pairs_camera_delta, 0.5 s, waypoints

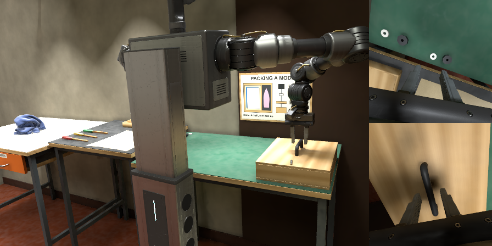R 489 76 1297, 8 97 24, -86 -5 50, 40. L -69 -28 1813, 10 97 22, -37 24 -90, 40. Base. Camera 535, -7 -97 -23

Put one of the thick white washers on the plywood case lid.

R: position x=+11 y=-50 z=-3 rotation rx=-0.3 ry=+0.9 rz=+0.5 | L: position x=+57 y=+24 z=+78 rotation rx=-2.9 ry=-44.8 rz=-14.7 | base forward=+0 left=+0 turn_left=+0.0
